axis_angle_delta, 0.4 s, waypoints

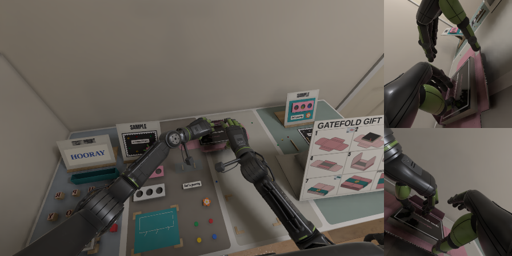R 509 -202 874, 66 5 -75, 75 4 66, 95, tips 15 -7 124, 21 102 125, 4 103 125, -13 102 122, -28 102 104. L 563 -137 834, 50 -35 -79, -17 86 -49, 17, tips 12 -33 123, 21 -64 125, 4 -65 125, -12 -65 121, -27 -67 109. Base. Head -7 49. Camera 90 -9 1424, 65 -8 -75, -12 -99 0

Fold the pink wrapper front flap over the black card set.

right position: 0.6 0.0 -0.3; rotation: -0.34 -0.93 -0.14 0.8; gripper: 8.0; thumb: 0.3 1.5 0.3; index: 0.0 -0.1 0.0; middle: 0.0 0.0 0.0; ring: 0.0 0.0 0.0; little: 0.0 -0.1 0.1
left position: -0.4 0.3 -2.4; rotation: 0.33 0.95 0.01 1.9; gripper: 5.2; thumb: 1.7 3.6 0.2; index: 0.0 0.0 0.0; middle: 0.0 0.0 0.0; ring: 0.0 0.0 0.0; little: 0.0 -0.1 0.0
base: 0.1 0.0 0.0
